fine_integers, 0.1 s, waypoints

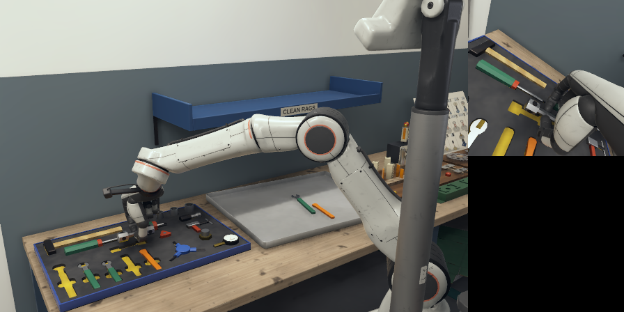R 611 483 858, 4 -1 -100, 100 5 4, 0, tips 24 51 154, 27 80 156, 9 64 89, -15 61 79, -31 60 72. Base. Camera -526 694 1436, 87 -39 -29, -41 -91 -1
61055,48275,85798,21407,22452,313,0,2421,5110,15374,2651,7952,15599,942,6442,8892,-1469,6126,7938,-3136,5986,7198,0,0,0

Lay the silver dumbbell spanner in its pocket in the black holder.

60650,50483,84976,21107,22876,445,79,2554,6086,14963,2785,7056,15100,946,6380,8980,-1504,6175,7905,-3070,5979,7196,-26,-41,9
